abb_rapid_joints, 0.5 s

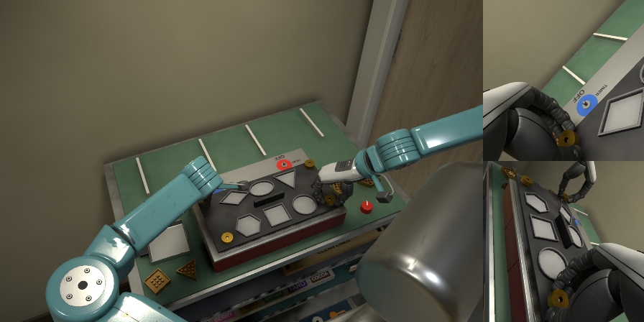R joints 131 42 -110 127 77 -49 48, 467 -77 934, 0 0 -100, 72 70 0, 17, tips 14 31 124, 24 63 124, 7 63 125. L joints 126 48 -110 109 70 -63 64, 589 202 936, 0 1 -100, -100 8 0, 18, tips 17 -30 124, 24 -63 125, 6 -64 125. Torso joints 188. Base. Camera 14 309 1683, 64 -23 -73, -37 -93 -3
T_ROB_R: MoveAbsJ [130.7,42.2,-110.4,127.1,77.2,-49.1,48.4], vmax, fine, tool0;
T_ROB_R: g_MoveTo 17.3;
T_ROB_R: Set_thumb [14.1,31.0,124.0];
T_ROB_R: Set_index [24.4,63.2,124.5];
T_ROB_R: Set_middle [6.5,63.3,124.9];
T_ROB_L: MoveAbsJ [126.1,47.6,-109.6,109.2,69.9,-63.1,63.9], vmax, fine, tool0;
T_ROB_L: g_MoveTo 17.7;
T_ROB_L: Set_thumb [16.5,-30.4,123.9];
T_ROB_L: Set_index [23.6,-62.7,124.6];
T_ROB_L: Set_middle [6.3,-63.5,125.0];
Set_torso [187.9];
Set_base [0.0,0.0,0.0];

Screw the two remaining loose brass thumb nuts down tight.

T_ROB_R: MoveAbsJ [133.9,25.4,-109.5,128.3,71.5,-80.3,111.1], vmax, fine, tool0;
T_ROB_R: g_MoveTo 2.1;
T_ROB_R: Set_thumb [17.0,50.1,117.8];
T_ROB_R: Set_index [22.8,54.8,121.8];
T_ROB_R: Set_middle [5.6,53.3,120.8];
T_ROB_L: MoveAbsJ [116.7,51.3,-99.6,93.0,107.4,-53.8,-16.6], vmax, fine, tool0;
T_ROB_L: g_MoveTo 3.2;
T_ROB_L: Set_thumb [15.5,-49.4,117.9];
T_ROB_L: Set_index [22.5,-55.3,121.9];
T_ROB_L: Set_middle [6.0,-53.8,121.1];
